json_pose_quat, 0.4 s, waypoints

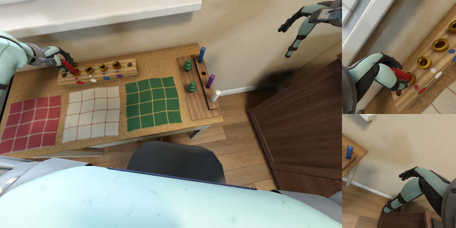R 519 -279 984, 0 0 -100, 100 0 0, 81, tips 13 -10 103, 18 89 104, 3 90 105. L 462 492 852, 0 1 -100, -98 -21 0, 36, tips 12 -14 104, 19 -63 105, 3 -63 105. Base. Head 7 59. Camera 165 9 1260, 31 6 -95, 12 -99 -3
{"right": {"position": [0.519, -0.279, 0.984], "rotation": [0.001, -0.707, -0.707, 0.001], "gripper": 0.081, "thumb": [0.013, -0.010, 0.103], "index": [0.018, 0.089, 0.104], "middle": [0.003, 0.090, 0.105]}, "left": {"position": [0.462, 0.492, 0.852], "rotation": [0.002, -0.779, 0.627, 0.001], "gripper": 0.036, "thumb": [0.012, -0.014, 0.104], "index": [0.019, -0.063, 0.105], "middle": [0.003, -0.063, 0.105]}, "base": [0.000, 0.000, 0.000], "head": [0.127, 1.033]}

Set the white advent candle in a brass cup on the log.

{"right": {"rotation": [0.000, -0.707, -0.707, 0.001]}, "left": {"position": [0.461, 0.493, 0.853], "gripper": 0.039, "thumb": [0.013, -0.014, 0.104], "index": [0.018, -0.064, 0.105], "middle": [0.003, -0.065, 0.105]}}
